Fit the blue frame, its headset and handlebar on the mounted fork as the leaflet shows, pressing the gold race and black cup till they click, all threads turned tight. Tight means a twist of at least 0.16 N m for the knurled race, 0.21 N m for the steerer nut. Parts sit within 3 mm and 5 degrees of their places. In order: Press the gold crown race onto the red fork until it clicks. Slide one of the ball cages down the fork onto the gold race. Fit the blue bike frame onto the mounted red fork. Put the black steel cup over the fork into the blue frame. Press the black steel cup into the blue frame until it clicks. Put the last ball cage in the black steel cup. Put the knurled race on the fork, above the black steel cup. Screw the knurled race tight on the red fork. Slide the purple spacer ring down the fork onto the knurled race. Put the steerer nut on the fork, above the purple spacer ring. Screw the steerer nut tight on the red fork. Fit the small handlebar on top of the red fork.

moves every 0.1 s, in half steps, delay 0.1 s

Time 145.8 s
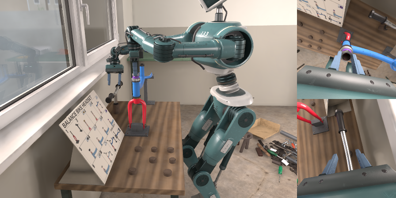C519 R440612638497588454400500508056e513551685 L480580575500600498505502600031e516538510

L503500501505612502500
L503500501504598500500
L502500499503582501500
L502500499503548501500
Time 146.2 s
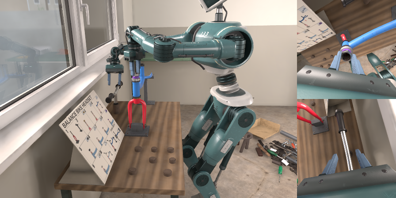C519 R440612638497588454400500508056e513551685 L480580575499600499572501569031e516538509

L502500499502518499500
hold
hold
L502500499502500499514
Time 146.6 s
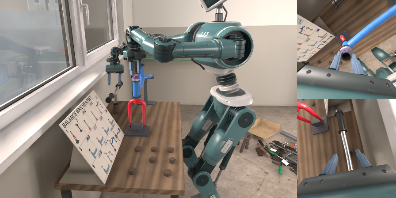C519 R440612638497588454400500508056e513551685 L480580575499600499582501558031e516538509

hold
hold
hold
L500502500500494500500
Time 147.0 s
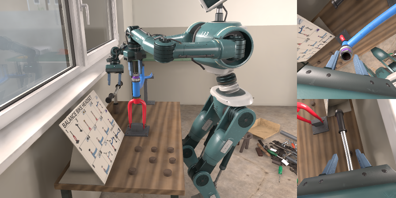C519 R440612638497588454400500508056e513551685 L481580575500600500582500558045e516539509

L500500500499466498500
L500500500497434499500
Re500502500 L500500500497408499500e501494502
L502500499499394496500
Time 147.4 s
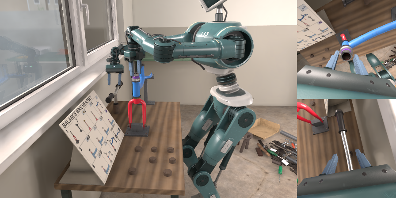C519 R440612638497588454400500508056e513551685 L481580575500600500559501581045e516539509

L500500500499386496500
L500500500499384496500
L500500500497384499500e499496503
L499500498497384499500
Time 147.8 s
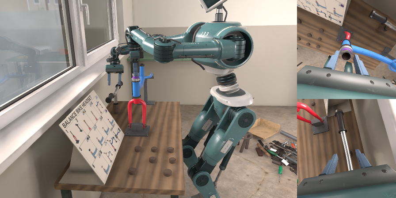C519 R440612638497588454400500508056e513552685 L481580575501600500480500598045e516539509

L500500500499384498500
L502500499499384496500
L502500499499384496500e501496497
L500500500499384496500
